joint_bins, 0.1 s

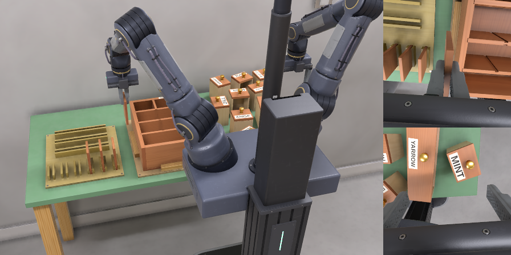R joints 6 3 5 126 -26 53 14, 320 -256 245, 0 0 -100, 1 -100 0, 110. L joints 34 15 14 105 -27 56 -7, 391 387 231, 0 0 -100, -1 -100 0, 8. Torso joints 576. Base. Camera -1039 509 1147, 78 -21 -59, -26 -97 0

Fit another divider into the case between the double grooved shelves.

128 128 128 128 128 128 128 255 117 132 130 129 125 129 143 0 128 128 128 128
